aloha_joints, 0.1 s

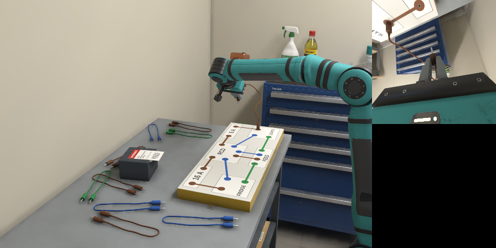R joints 45 6 93 -49 76 90, 436 -603 174, -42 -61 -67, 82 -57 0, 12. Base. Camera 721 1123 703, -3 -93 -35, -100 4 -1
[0.781, 0.109, 1.616, -0.851, 1.332, 1.569, 0.11, 0.000, 0.000, 0.000]

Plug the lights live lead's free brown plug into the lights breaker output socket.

[0.695, 0.134, 1.725, -1.056, 1.418, 1.822, 0.00, 0.000, 0.000, 0.000]
